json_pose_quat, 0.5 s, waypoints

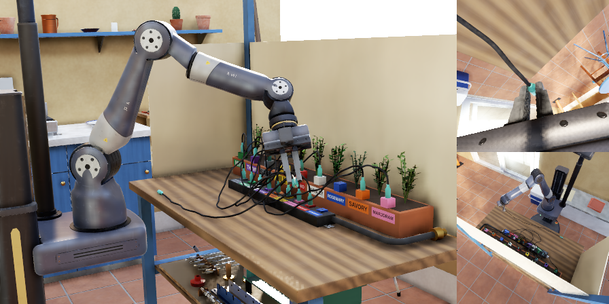R 433 -395 189, -14 -52 -84, 85 -50 17, 12. Base. Camera -290 -1505 505, 44 88 -19, 89 -45 -4
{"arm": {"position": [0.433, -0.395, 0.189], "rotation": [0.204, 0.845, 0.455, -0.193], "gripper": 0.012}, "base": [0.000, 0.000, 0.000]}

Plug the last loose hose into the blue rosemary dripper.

{"arm": {"position": [0.572, -0.305, 0.238], "rotation": [0.066, 0.934, 0.350, 0.010], "gripper": 0.000}}
